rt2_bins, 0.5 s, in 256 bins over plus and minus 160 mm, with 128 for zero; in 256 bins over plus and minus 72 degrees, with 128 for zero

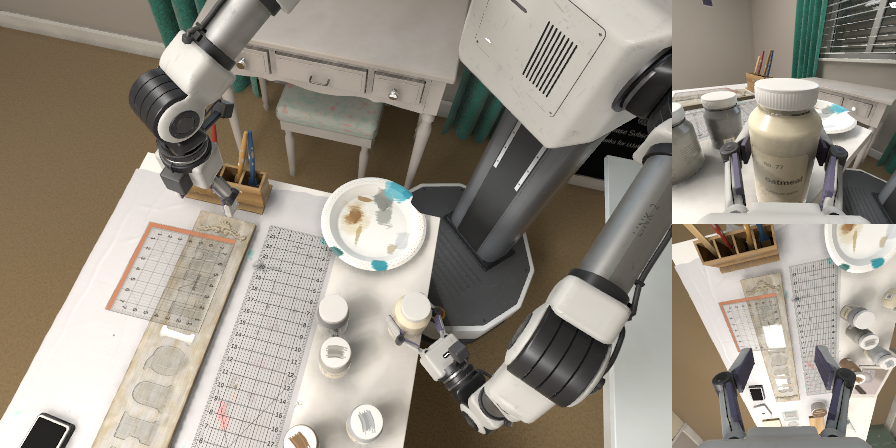R 679 -80 304, 0 -1 -100, -60 80 0, 76. L 440 194 79, 9 -100 0, -100 -9 0, 66. Camera 717 348 961, -26 -38 -89, -86 52 3

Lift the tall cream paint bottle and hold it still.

0 128 128 128 128 128 128 53 132 107 177 128 128 133 106
